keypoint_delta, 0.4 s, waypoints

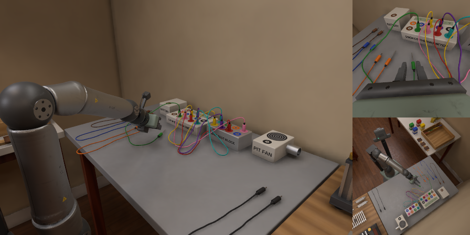R -101 411 941, 33 60 73, 91 0 -41, 24. Base. Camera 469, -1 37 93, 100 3 0

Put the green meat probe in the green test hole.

R513541509493498503495499506 B500500500
